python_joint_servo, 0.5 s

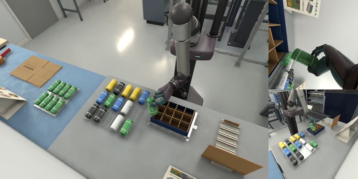R joints 6 51 13 121 33 -83 -71, 576 -92 177, 42 -82 -39, 88 27 38, 41, tips 15 20 124, 24 76 125, 6 76 125, -10 42 56, -22 42 51. Torso joints 756. Base. Camera 1073 85 955, -55 -31 -78, -37 92 -11
arm.servo_j([0.103, 0.888, 0.236, 2.104, 0.570, -1.448, -1.241])
arm.gripper.move(0.041)
arm.move_thumb(0.015, 0.020, 0.124)
arm.move_index(0.024, 0.076, 0.125)
arm.move_middle(0.006, 0.076, 0.125)
arm.move_ring(-0.010, 0.042, 0.056)
arm.move_little(-0.022, 0.042, 0.051)
torso.move(0.756)
base.move(0.000, 0.000, 0.000)

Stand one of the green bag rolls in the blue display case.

arm.servo_j([0.045, 0.755, 0.104, 2.196, 0.218, -1.237, -1.541])
arm.gripper.move(0.026)
arm.move_thumb(0.018, 0.052, 0.113)
arm.move_index(0.022, 0.056, 0.121)
arm.move_middle(0.005, 0.058, 0.119)
arm.move_ring(-0.011, 0.042, 0.056)
arm.move_little(-0.021, 0.041, 0.051)
base.move(0.000, 0.000, 0.001)
